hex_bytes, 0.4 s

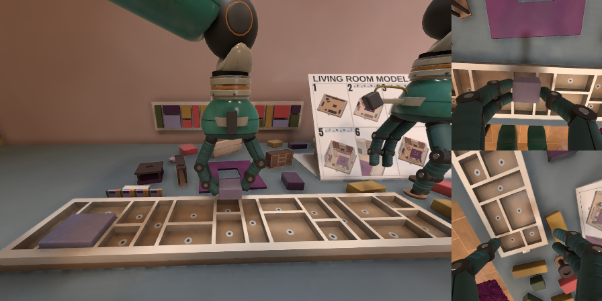R 310 128 259, -1 100 0, 24 0 97, 79, tips 0 -49 146, 12 48 147, -12 47 147. L 8 154 255, 1 100 0, 100 -1 3, 36, tips 0 26 146, 12 -27 146, -12 -27 146. Base. Camera 228, 0 33 94, 100 0 0

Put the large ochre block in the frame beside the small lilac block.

2EDA177FE7FE7F6CA25E9800800800800800800800800800800800800800800800D42800800800800800800800800800800800800
